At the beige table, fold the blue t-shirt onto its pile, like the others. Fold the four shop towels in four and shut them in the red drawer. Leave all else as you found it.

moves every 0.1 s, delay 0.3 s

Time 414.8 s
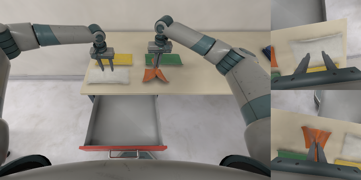C555 R537633388500600501400500497008e601575332 L455641387499600510400499501053e392551328 E500555

R497481469500501500500e513483498
R498487472e512484498
R498492477
R499495485
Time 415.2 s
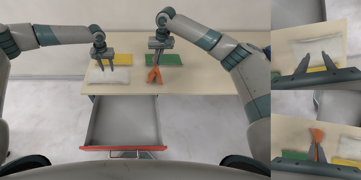C555 R536623382500600500400500499008e603570332 L455641387499600510400499501053e392551328 E500555

R500497491
hold
hold
hold
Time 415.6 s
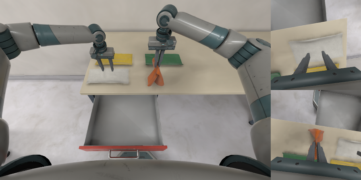C555 R536620375500600500400500499008e607566331 L455640387499600510400499501053e392551328 E500555

hold
hold
hold
hold
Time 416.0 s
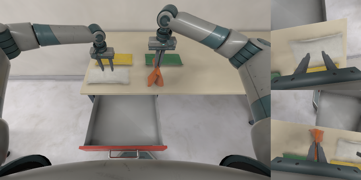C555 R536620374500600500400500499008e607566331 L455640387499600510400499501053e392551328 E500555

hold
hold
hold
hold
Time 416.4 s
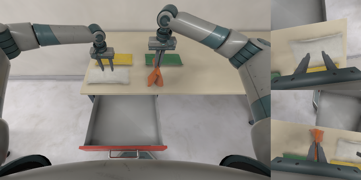C555 R536620374500600500400500499008e607566331 L455640387499599510400499501053e392551328 E500555

hold
hold
hold
hold
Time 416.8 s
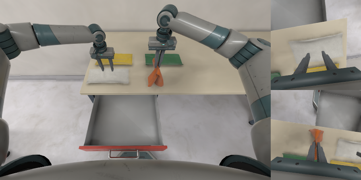C555 R536620374500600500400500499008e607566331 L455640387499599510400499501053e392551328 E500555

hold
R500499498
R499499492
R497499484500501501500
R494499472
R490499461500501502500
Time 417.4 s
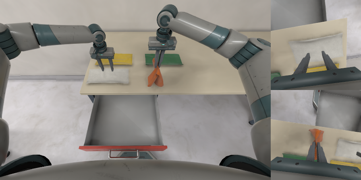C555 R536620374500600500400500499008e607566331 L455641387499600510400499501053e392551328 E500555

R485500450500500502500
R480500443499500503500
R475500442499500504500
R471501444499500504500
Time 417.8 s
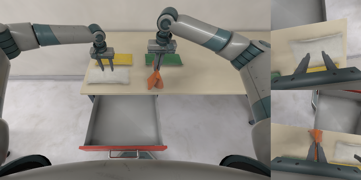C555 R533620366499600501400499500008e609567330 L455641387499600510400499501053e392551328 E500555

R468502451499500504500
R465502458499500504500
R460503464499500505500
R454506468499500505500
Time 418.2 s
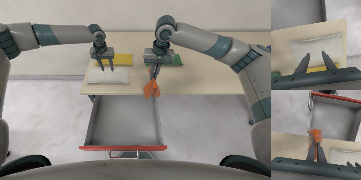C555 R526620349495600501400495500008e610570329 L455640387499600510400499501053e392551328 E500555

R448509471499500505500
R443511474500500505500
R439513478500500506500e453516510
R436515481500500506500e450516509
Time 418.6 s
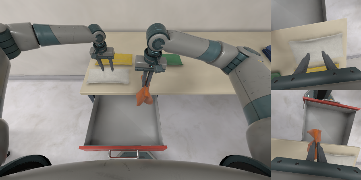C555 R514621338491600500400491500008e603574331 L455641387499600510400499501053e392551328 E500555

R436516486500500505500
R436516490500500505500
R435515494501500504500
R434515497501500504500
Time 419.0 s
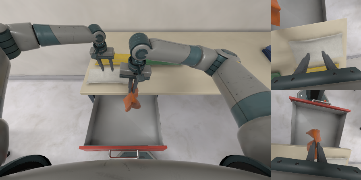C555 R495626332486599499401486500008e589579335 L456641387499599510400499501053e393551328 E500555

R432515498
R431515499501500503500
R433516500
R439519500501500503500
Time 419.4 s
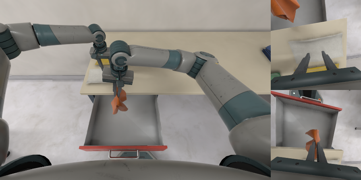C555 R475631330482598499402482500008e572583336 L456641387499600510400499501053e393551328 E500555

R450524500
R461528501
R473534501e479514491
R483538501
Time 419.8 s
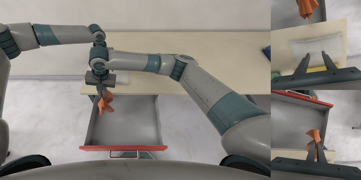C555 R455637330481598499402481500008e553586335 L456641387499600510400499501053e393551328 E500555

R491535500
R496529500
R499518499
hold
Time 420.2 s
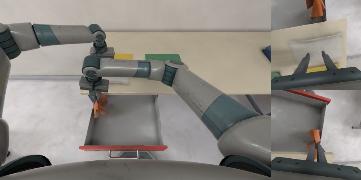C555 R446647331480598500402480500008e545590332 L456641387499599510400499501053e393551328 E500555

R501503499
hold
hold
hold
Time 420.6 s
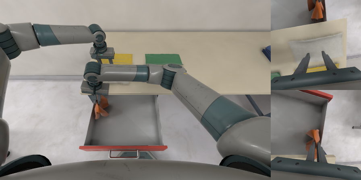C555 R446653331479598500402479500008e544594330 L456641387499599510400499501053e393551328 E500555

hold
hold
hold
R502499500
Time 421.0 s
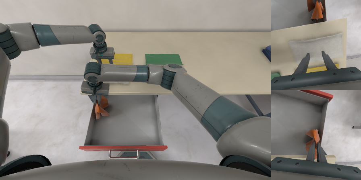C555 R446654331479598500402479500008e544594330 L456641387499600510400499501053e393551328 E500555

hold
hold
hold
hold
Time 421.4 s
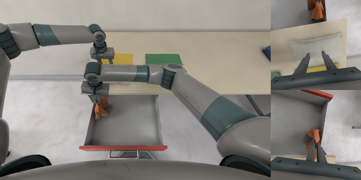C555 R446654331479598500402479500008e544594330 L456641387499600510400499501053e393551328 E500555

hold
hold
hold
hold
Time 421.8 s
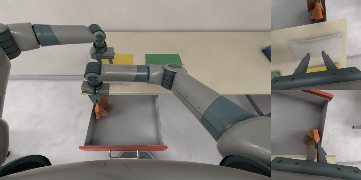C555 R446654331479598500402479500008e545594330 L456641387499600510400499501053e393551328 E500555

hold
hold
hold
hold
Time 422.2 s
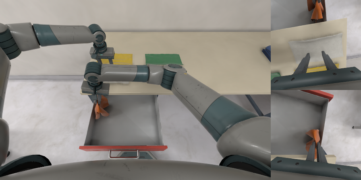C555 R446654331479598500402479500008e545594330 L456641387499600510400499501053e393551328 E500555

hold
R501502498
R502506498500500502500
R504512498500500503500
R507517498500499505500
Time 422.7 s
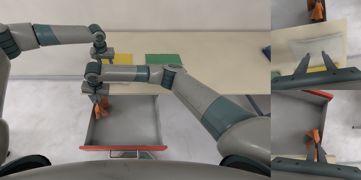C555 R446654331479598500402479500008e545594330 L456641387499600510400499501053e393551328 E500555

R514520499500499508500
R522522500500500511500
R528522500500500513500
R531522500500500514500
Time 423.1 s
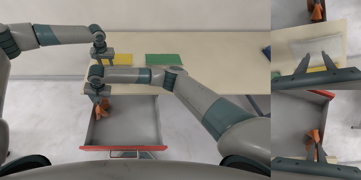C555 R447657331476597500403476500008e547597330 L456641387499600510400499501053e393551328 E500555

R531523500500500514500
R531524500500500514500
R530524500500500513500e555523479
R530524500500500513500e553520477
